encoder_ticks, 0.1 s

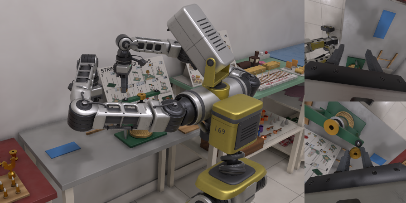R joints 111 -14 -89 51 -72 100 -155, 440 125 263, 0 0 -100, -67 74 0, 28. L joints 112 70 -92 109 103 -105 -53, 384 332 231, 0 0 -100, 100 -6 0, 59. Torso joints 324. Base. Camera -699 970 854, 68 -60 -42, -65 -76 3
3308,1883,1039,2631,1233,3182,287,28,3320,2849,1000,3290,3221,854,1445,59,324,0,0,2048

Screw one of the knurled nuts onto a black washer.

3305,1894,1040,2670,1234,3172,314,18,3320,2849,1000,3290,3222,854,1445,59,324,0,0,2048
